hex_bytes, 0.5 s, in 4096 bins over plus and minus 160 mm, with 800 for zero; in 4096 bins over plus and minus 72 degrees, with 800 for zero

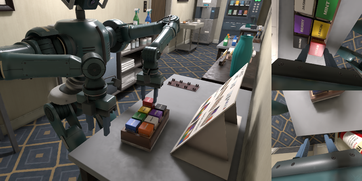R -110 369 472, 1 100 0, 90 -1 -43, 49. L 70 409 746, 1 100 0, -90 1 43, 46. Base. Camera 516, 1 44 90, 100 -2 0

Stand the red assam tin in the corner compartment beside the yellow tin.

8008008008008008008E6800804904800800800A03800800800
